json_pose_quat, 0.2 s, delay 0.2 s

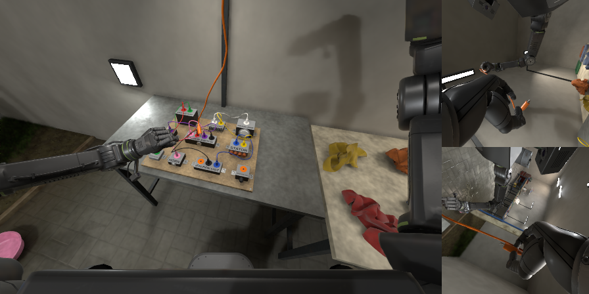R 474 -35 662, 56 76 -33, -80 60 5, 1, tips 15 29 90, 15 48 91, 5 37 52, -9 36 47, -18 35 43. L 442 136 279, 52 -80 -31, 29 51 -81, 8, tips 14 -25 90, 15 -54 91, 6 -37 63, -8 -34 56, -18 -33 50. Base. Head 0 50. Camera 131 1 621, 64 0 -77, 0 -100 0
{"right": {"position": [0.474, -0.035, 0.662], "rotation": [0.509, -0.350, 0.736, 0.277], "gripper": 0.001, "thumb": [0.015, 0.029, 0.090], "index": [0.015, 0.048, 0.091], "middle": [0.005, 0.037, 0.052], "ring": [-0.009, 0.036, 0.047], "little": [-0.018, 0.035, 0.043]}, "left": {"position": [0.442, 0.136, 0.279], "rotation": [0.315, -0.012, 0.808, -0.497], "gripper": 0.008, "thumb": [0.014, -0.025, 0.090], "index": [0.015, -0.054, 0.091], "middle": [0.006, -0.037, 0.063], "ring": [-0.008, -0.034, 0.056], "little": [-0.018, -0.033, 0.050]}, "base": [0.000, 0.000, 0.000], "head": [0.001, 0.873]}

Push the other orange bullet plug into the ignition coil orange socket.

{"right": {"position": [0.474, -0.052, 0.669], "rotation": [0.496, -0.383, 0.719, 0.300], "gripper": 0.000, "thumb": [0.017, 0.045, 0.081], "index": [0.019, 0.034, 0.083], "ring": [-0.009, 0.035, 0.047]}, "left": {"position": [0.430, 0.063, 0.288], "rotation": [0.192, -0.012, 0.766, -0.613], "middle": [0.005, -0.037, 0.062]}, "head": [-0.002, 0.874]}
